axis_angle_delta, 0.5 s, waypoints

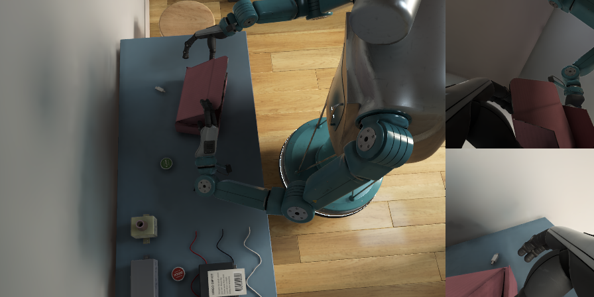R 602 -143 101, 24 73 -64, 91 -39 -10, 84, tips 15 -3 125, 21 96 125, 4 96 125. L 555 81 146, 38 -89 -24, 21 33 -92, 82, tips 15 1 125, 20 -96 125, 4 -96 125. Base. Camera 434 581 1221, 4 -34 -94, -99 -10 -1

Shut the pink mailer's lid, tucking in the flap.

right position: -0.3 -1.1 5.8; rotation: -0.48 0.59 0.65 7.9; gripper: 8.4; thumb: 0.0 0.0 -0.1; index: 0.0 -0.1 0.0; middle: 0.0 0.0 0.0
left position: -1.7 0.9 -0.7; rotation: 0.69 0.72 -0.11 17.4; gripper: 8.3; thumb: 0.1 0.1 0.0; index: 0.1 0.0 0.0; middle: 0.0 0.1 0.0
base: 0.0 0.0 0.0
